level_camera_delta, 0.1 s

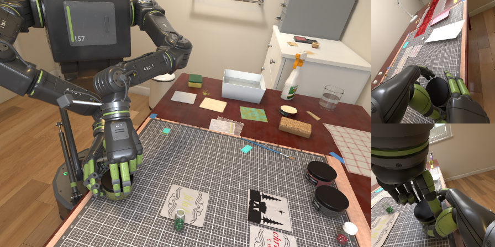R -127 458 425, 63 56 -53, -56 -13 -81, 74, tips 16 12 125, 26 112 121, 6 89 125, -9 41 57, -21 40 52. L -121 430 416, 1 100 1, -39 0 92, 88, tips 14 7 124, 24 -95 126, 6 -96 125, -10 -40 66, -22 -39 60. Camera 479, 5 54 84, 100 -10 0

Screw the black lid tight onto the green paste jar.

R500500499500500500485t500528495i500500500m500475495r500500500l500500500 L499497499500457500503t499503499i500499500m500500500r500500500l500500499
